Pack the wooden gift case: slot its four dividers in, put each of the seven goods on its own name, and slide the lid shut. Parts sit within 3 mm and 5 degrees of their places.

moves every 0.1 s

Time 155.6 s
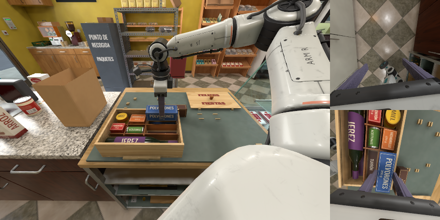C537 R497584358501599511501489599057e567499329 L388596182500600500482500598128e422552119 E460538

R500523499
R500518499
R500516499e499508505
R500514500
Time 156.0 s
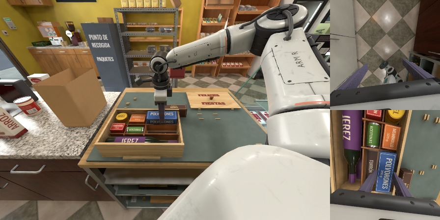C537 R497592358501599511501489599057e565502331 L388596182500600500482500598128e422552119 E460538

R501513501
R501512501
R500512501500500500510
R500508501500500500503
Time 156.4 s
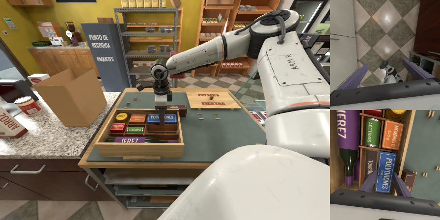C537 R497598358501599511501489599057e564505333 L388596182500600500482500598128e422552119 E460538

hold
R500499501503500500500
R500498501506500500500
R500497502508500500500
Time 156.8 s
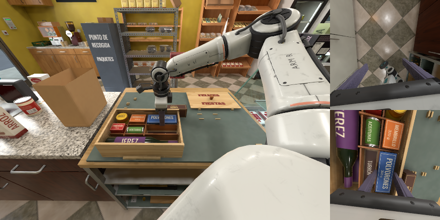C537 R497599358501599516501484599059e565504332 L388596182500600500482500598128e422552119 E460538

R500495501508501500500
R500493501508501500500
R500493502508500500489
hold
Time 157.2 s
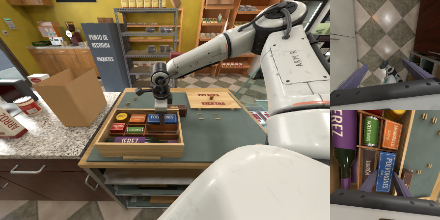C537 R497597358501597525501475597057e564502331 L388596182500600500482500598128e422552119 E460538

hold
hold
R500498500501500500496
hold
R500499500500500500500
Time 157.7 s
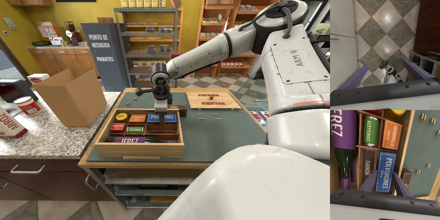C537 R497597358501597526501474597057e564501331 L388596182500600500482500598128e422552119 E460538

R500499500498500500500
R500500500497500500500
R500500500497501500500
R500501500497500500500
